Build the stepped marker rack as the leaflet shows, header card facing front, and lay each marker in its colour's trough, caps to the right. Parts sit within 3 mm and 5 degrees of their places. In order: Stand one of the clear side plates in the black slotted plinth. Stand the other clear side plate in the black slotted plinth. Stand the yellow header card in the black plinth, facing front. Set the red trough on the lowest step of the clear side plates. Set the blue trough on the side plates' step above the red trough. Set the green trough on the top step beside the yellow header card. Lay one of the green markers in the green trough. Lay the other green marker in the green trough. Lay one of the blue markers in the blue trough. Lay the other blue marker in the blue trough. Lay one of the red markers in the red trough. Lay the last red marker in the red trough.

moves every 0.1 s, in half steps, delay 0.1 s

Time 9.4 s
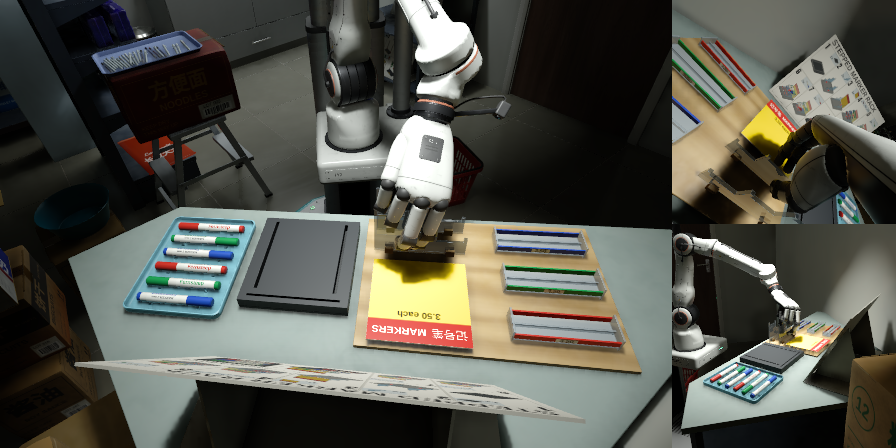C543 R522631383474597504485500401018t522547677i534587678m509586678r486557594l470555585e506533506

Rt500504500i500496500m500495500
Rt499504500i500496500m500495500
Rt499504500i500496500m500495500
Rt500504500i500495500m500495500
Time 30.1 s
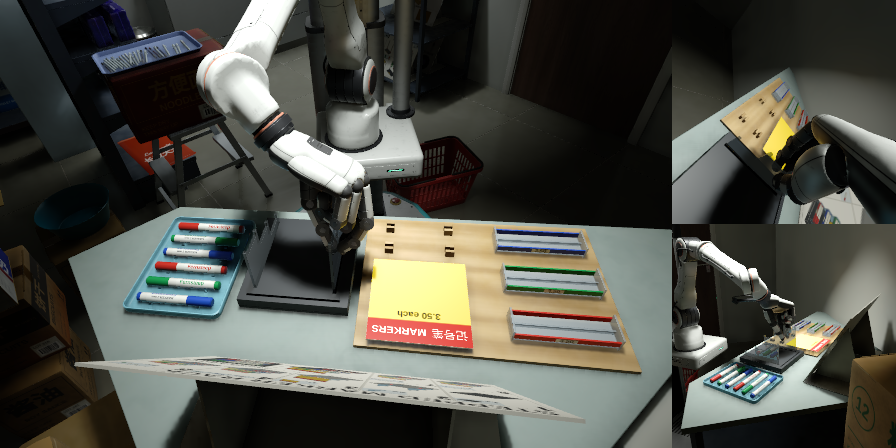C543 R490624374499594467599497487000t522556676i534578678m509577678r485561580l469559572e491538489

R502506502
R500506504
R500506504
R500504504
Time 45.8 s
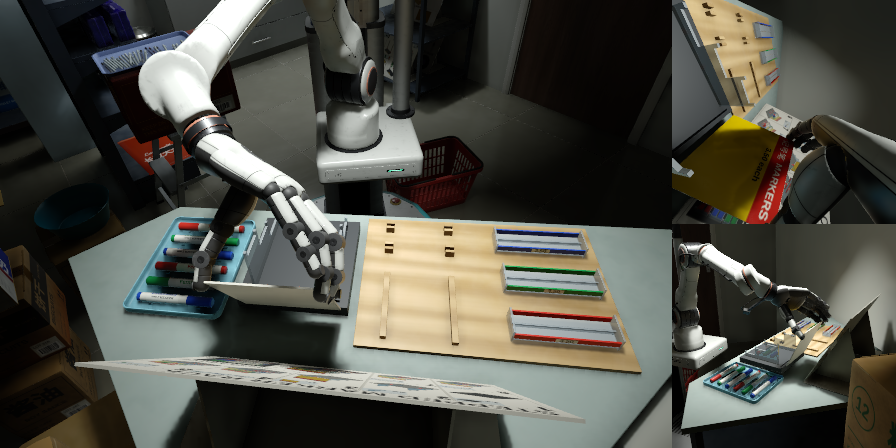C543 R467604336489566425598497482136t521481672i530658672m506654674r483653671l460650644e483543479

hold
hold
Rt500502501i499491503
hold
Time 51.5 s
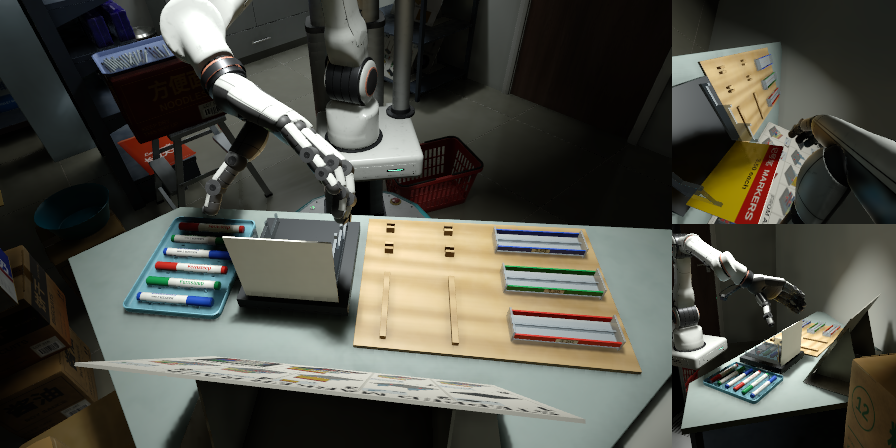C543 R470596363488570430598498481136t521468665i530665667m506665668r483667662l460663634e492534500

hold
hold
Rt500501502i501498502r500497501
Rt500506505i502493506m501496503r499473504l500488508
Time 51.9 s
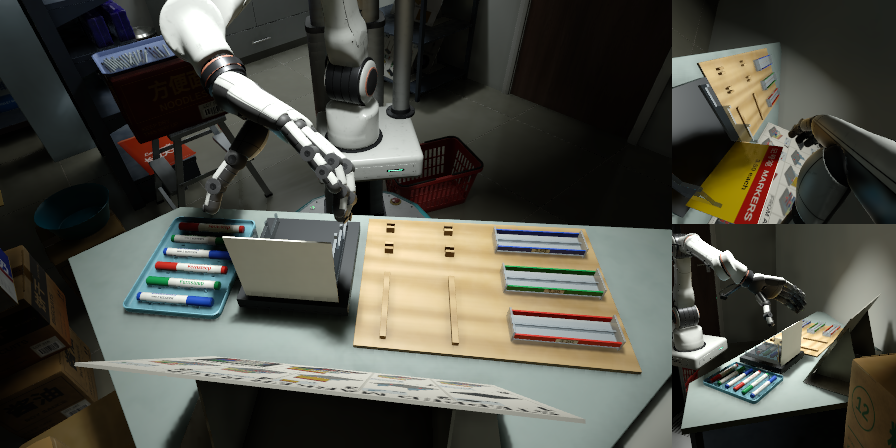C543 R470597362488571430598498481136t521468665i530665667m506665668r483667662l460663634e492534500

Rt500512508i503488508m502490507r500415488l504445518
Rt502515508i503486507m503486509r502399451l508403492
Rt504513506i502489505m502488507r503426432l509409448
Rt500507503r503473451l506451438
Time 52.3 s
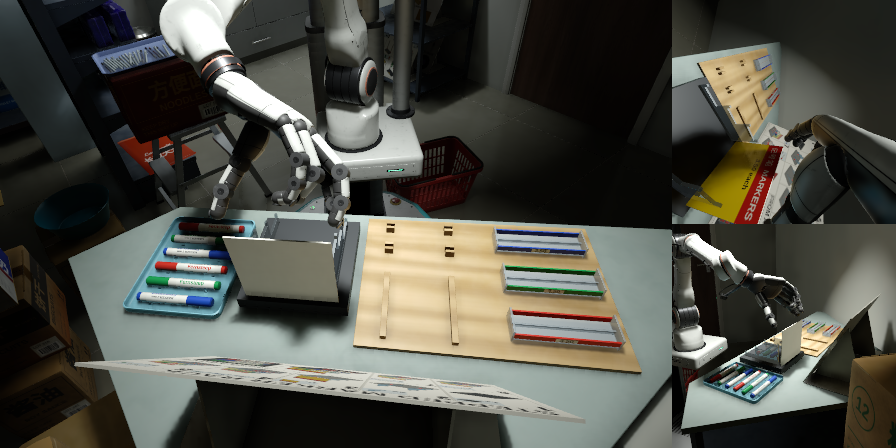C543 R470597362488571430598498481136t522481673i533652675m508654675r484569634l465582643e492534500

Rt498502501r501496476l502490458
hold
Rt499499500r500501495l501500495
Rr501500497
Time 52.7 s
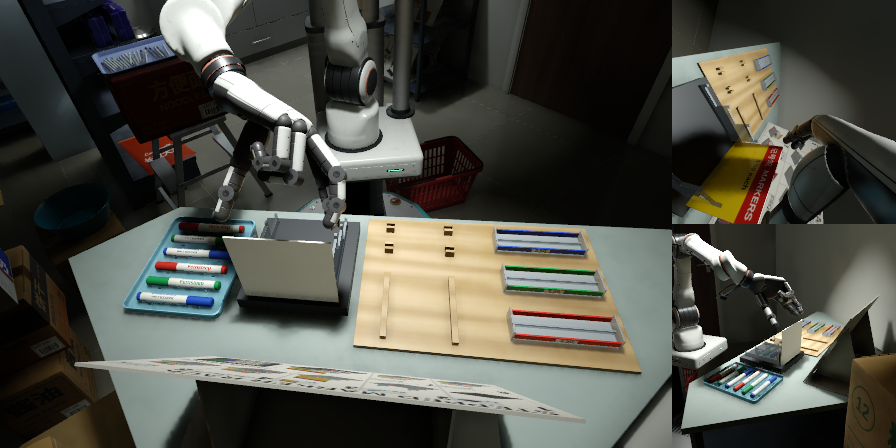C543 R470597362488571430598498481136t521484675i533649677m508650678r485557596l469556586e492534500

R518498497502506496500t500510501i500491501m501494500
R556498488506518492500t500513501i500486501m501489500
R591496479510528488500t500515501i500486500m500487500
R609494476511534486500t500509501i500488500m500487500
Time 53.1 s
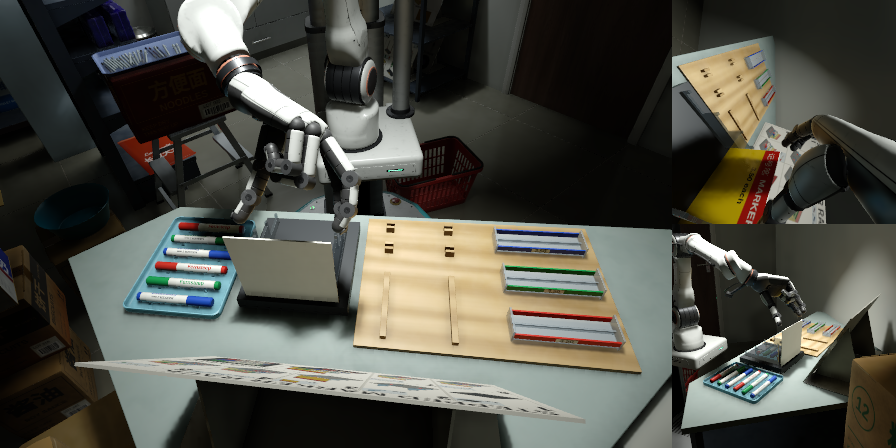C543 R480597360484575435595493469120t521495676i533635678m509639678r486557594l470556585e495534502

R613494474511536484500i500487500m500487500
R609498476511534484500i500487500m500488500
R599502478509530484500t500501498i500488500m500488500
R591506481507530484500t500507499i500488500m500488500
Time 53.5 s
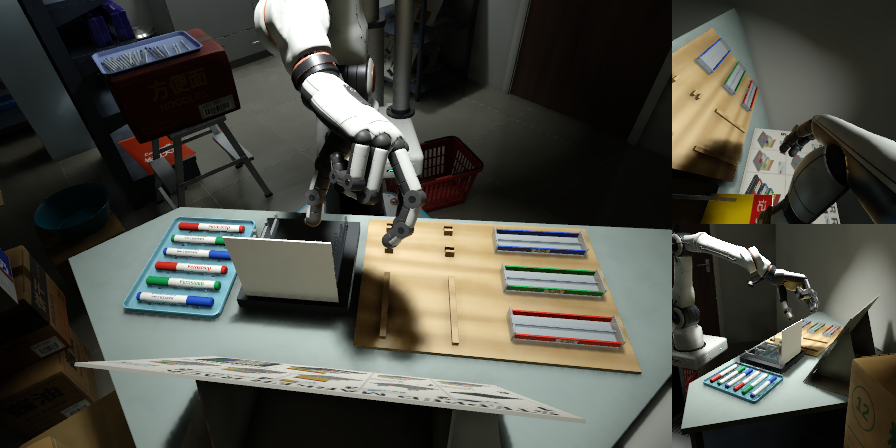C543 R500597355478582447584488447101t521500677i533621678m509625678r486557594l470556585e499533504

R581510483507528486500t500510499i500488500m500488500
R577514483507526486500t500510500i500495500m500488500
R571516483505526486500t500512500i500495500m500495500
R567518484505526486500t500512500m500495500
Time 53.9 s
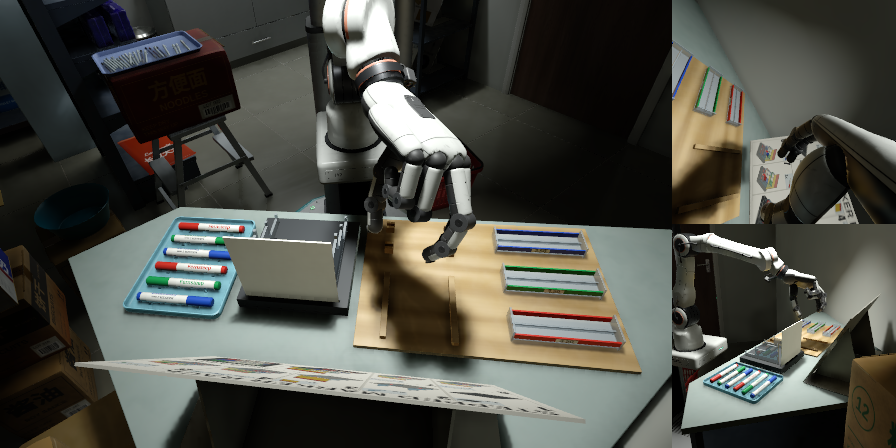C543 R517601351477588459568485429077t521511677i533609678m509610678r486557594l470556585e502534501

R565520484508526488500t500511500m500497500
R565526484508526488500t500501500m500498500
R567528484507528486500t500503500i500497500m500496500r499500498l501500498
R571530483509530486500i501500500m500499500r499500500l501500500
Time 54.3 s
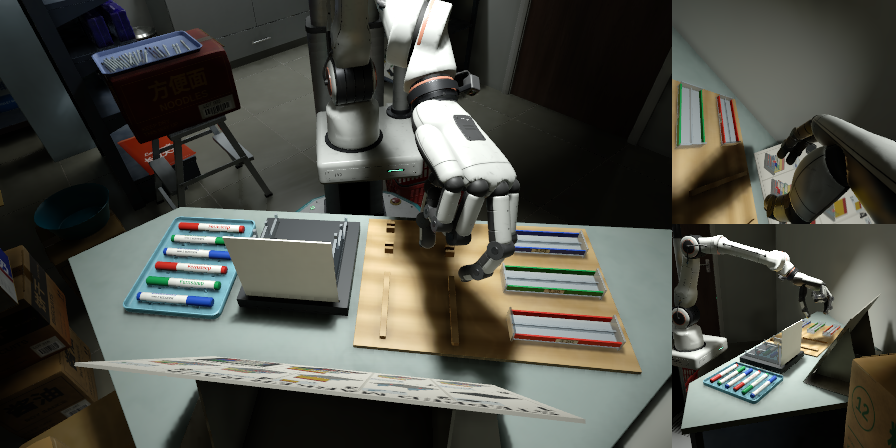C543 R532606347479593469551484415064t521521677i533606678m509607678r486557594l470556585e505535494

R579536481511534484500t500502500
R589542477513540481500t500506500i500499500m500499500r500500499l500500499
R599546472513544479500t500501500i499500500m500501500r500500501l500499500
R605550472515548479500t500505500i499498500m500499500r500500499l500500499
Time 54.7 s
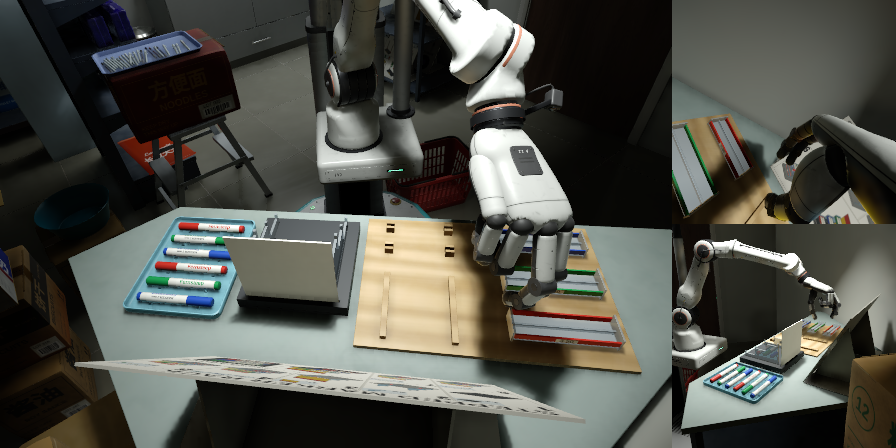C543 R551615343486598485522489403059t521525677i534605678m509605678r486557593l470556584e513540482

R603550474515546479500t500501500i500502500m500502500r500500501l500500501
R587542479511538482500m500501500
R563530484507530486500t500499500
R534514493504516492500l501500500
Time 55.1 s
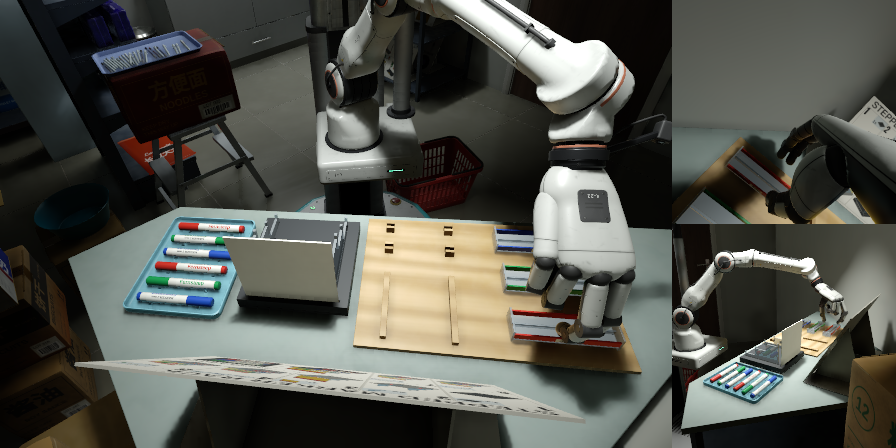C543 R572626338498600499489499401058t522527677i534607678m509607678r486557594l469555585e526553466

hold
hold
hold
hold
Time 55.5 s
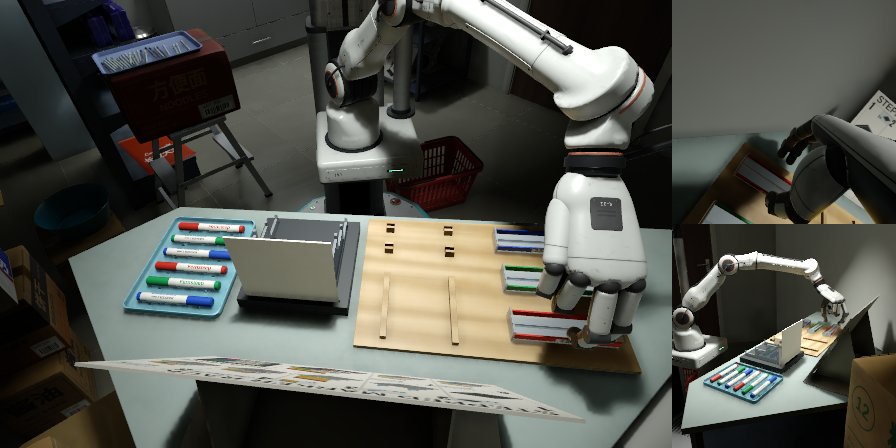C543 R575627337500600500485500401059t522526677i534607678m509607678r486557594l470555585e529557463

hold
R496498500
hold
R496496500
hold
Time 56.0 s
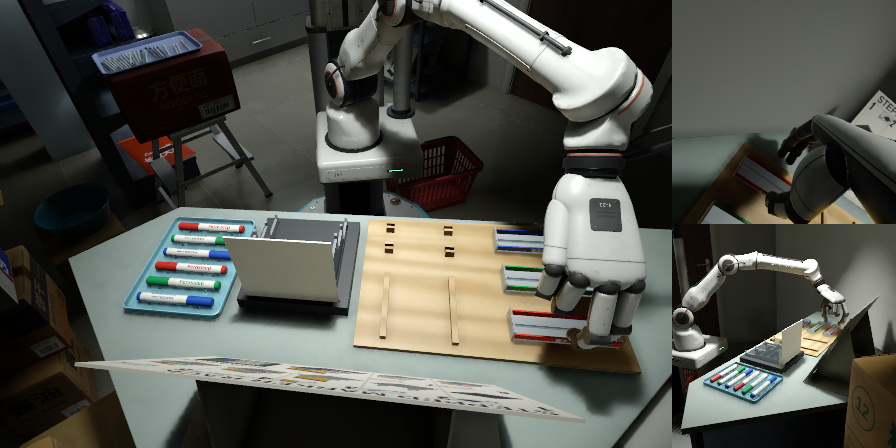C543 R575627337500600500485500401059t522526677i534607678m509607678r486557594l470555585e529557463

hold
R498498502
R498514502
R496540502
R496556502
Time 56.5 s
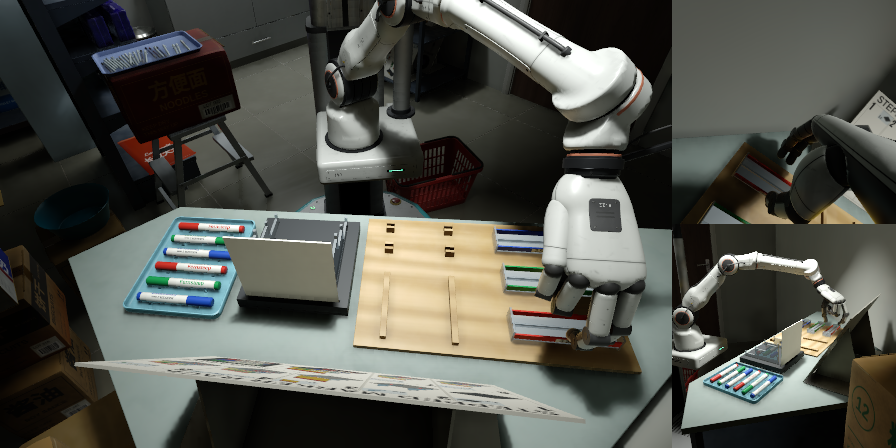C543 R575628337500600500485500401059t522526677i534607678m509607678r486557594l470555585e529557463

R496550500
R498534502
R498514502
hold
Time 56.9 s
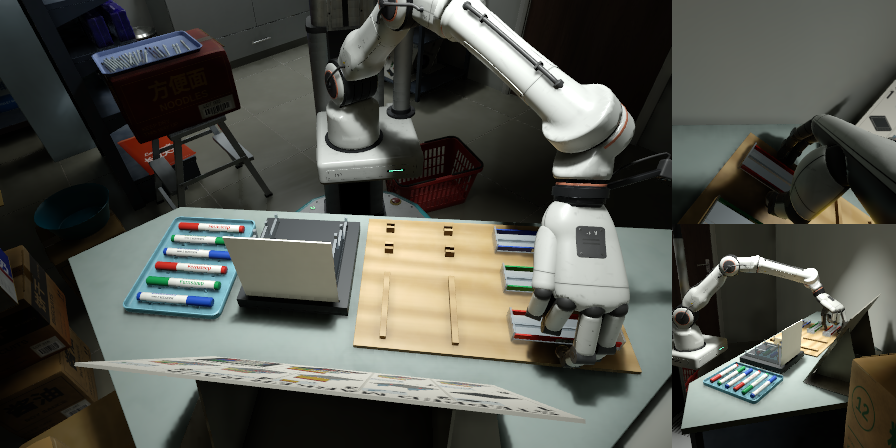C543 R574639337500600500485500401059t522526677i533607678m509607678r486557594l470555585e529558462

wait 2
Rt500503500i500498500m500498500
Rt500509500i500492500m500492500
Rt500512500i500489500m500488500
Rt500511500i500489500m500488500
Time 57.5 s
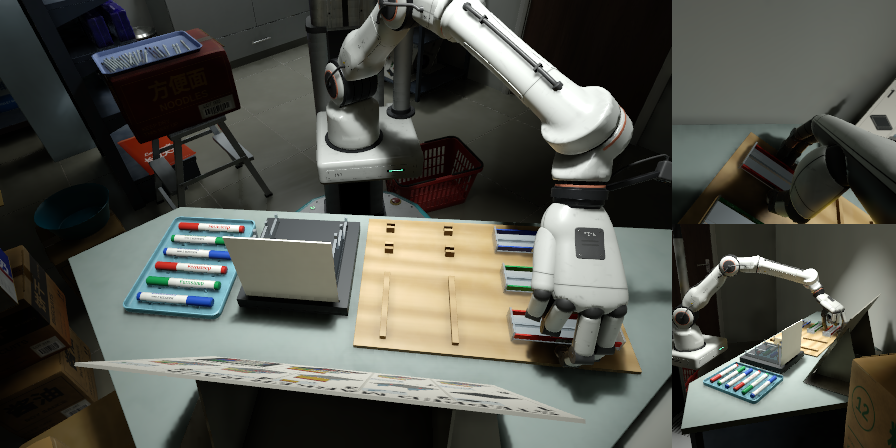C543 R574639337500600500485500401050t522531677i534602678m509602678r486557594l470555585e529558462

Rt500501500i500499500m500499500
Rt500504499m500501499r500501498l500500498
Rt501509497i499499499m500499498r500500496l501500496
Rm500497499r500500496
R496494502t500509498i500495499m500494499r500500496l501501496
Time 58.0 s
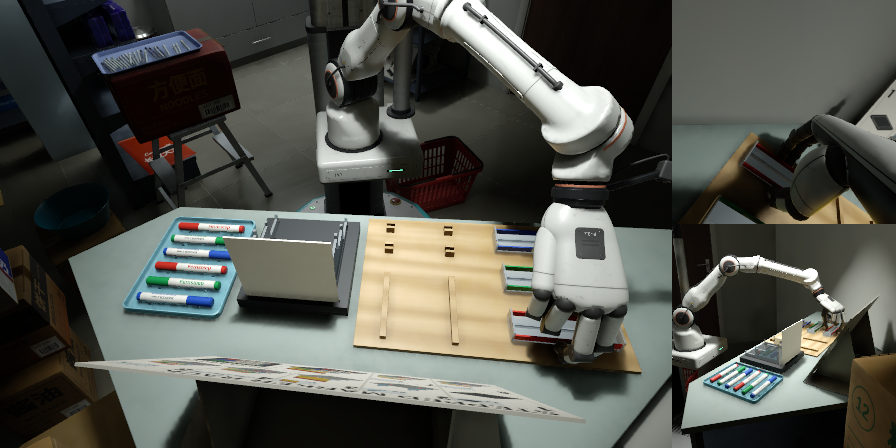C543 R575639337500600500485500401042t522535676i533599678m509599677r486557591l470556582e529558462

R490468510r500500496l501501496
R481440523r500501496
R454440552r500501496l500501497
R427464579r500501496l500501497
